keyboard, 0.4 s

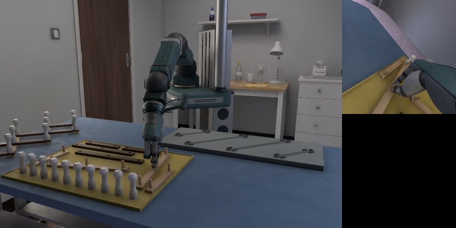R -49 313 780, 0 100 0, -18 0 -98, 0, tips 15 37 125, 16 57 127, 6 44 75. Base. Camera 1127, 0 22 98, 100 1 0

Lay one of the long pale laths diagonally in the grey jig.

> r5 thumb 0 1 -2 index 0 1 -2 middle 0 0 -4
